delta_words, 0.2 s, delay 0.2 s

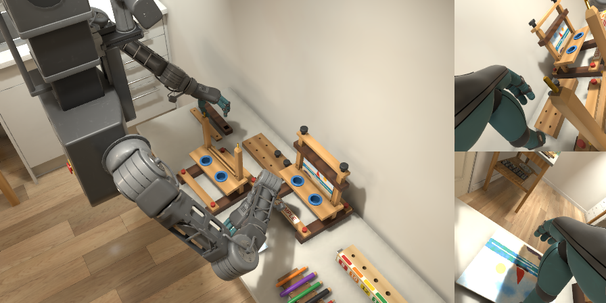R 9 1319 826, -2 100 -1, -86 -2 -52, 96, tips 15 -25 115, 21 118 116, 4 119 118, -12 120 114. L -79 1126 1236, 25 97 4, -96 24 15, 56, tips 15 -11 124, 24 -82 125, 6 -82 125, -10 -41 66. Base. Camera 1366, -2 73 68, 100 3 0

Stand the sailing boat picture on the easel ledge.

R right 1 down 9 near 1 tipaway 0t500500500i500500500 L right 0 open 1t500500500i500500500m500500500r500500500
